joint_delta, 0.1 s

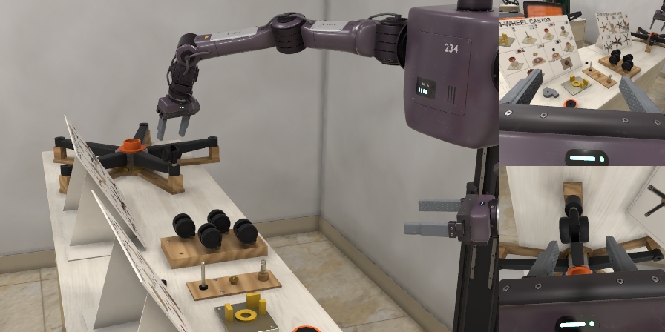R joints 93 67 -116 34 -62 6 140, 447 -778 190, 10 -34 -93, 98 21 3, 66. L joints 6 108 -68 129 41 31 -116, 379 241 280, 61 -78 -15, -79 -61 -2, 110. Torso joints 757. Base. Camera 1151 1092 735, -44 -84 -31, -89 46 0

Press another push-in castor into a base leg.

R559571509667487432500500 L503507501505501499506500 T496 B500500500
